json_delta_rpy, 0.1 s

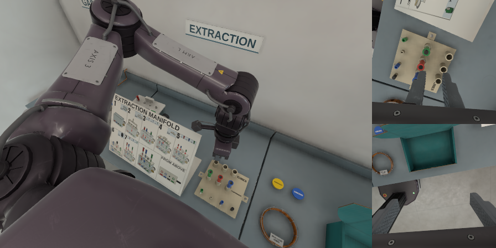R 351 -487 478, 0 0 -100, 0 -100 0, 110. L 404 111 204, 0 0 -100, 93 36 0, 25. Base. Head 36 52. Camera 116 43 726, 50 36 -79, 59 -81 0

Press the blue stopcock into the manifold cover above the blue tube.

{"left": {"position": {"x": -16.0, "y": -17.5, "z": -13.5}, "rotation": {"roll": 0.1, "pitch": -0.1, "yaw": -0.2}}}
